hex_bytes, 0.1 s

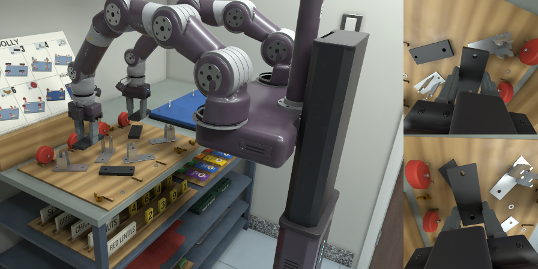R -224 526 1314, 0 100 0, 95 1 -32, 43. L -346 525 1080, 0 100 -1, -93 1 37, 43. Base. Camera 634, 2 42 91, 100 -5 0

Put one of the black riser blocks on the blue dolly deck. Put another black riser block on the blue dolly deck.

800800800800800800A5B7FD8048017FD7FF7F2A67800800800
